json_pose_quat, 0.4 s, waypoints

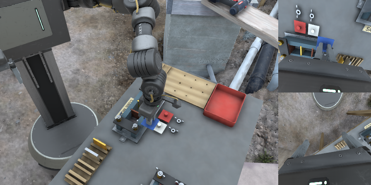R 362 -138 1138, 0 0 -100, 0 100 0, 110. L 644 278 975, 0 -1 -100, 46 -89 1, 14. Base. Camera 1036 -24 1716, -54 35 -76, 53 85 1
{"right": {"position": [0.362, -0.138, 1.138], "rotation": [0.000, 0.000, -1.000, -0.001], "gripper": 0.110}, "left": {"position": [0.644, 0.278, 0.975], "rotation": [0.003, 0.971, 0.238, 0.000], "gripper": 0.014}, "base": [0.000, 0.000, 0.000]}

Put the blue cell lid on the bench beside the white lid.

{"right": {"position": [0.361, -0.137, 1.138]}, "left": {"position": [0.655, 0.281, 0.924], "rotation": [0.003, 0.971, 0.237, 0.004], "gripper": 0.000}}
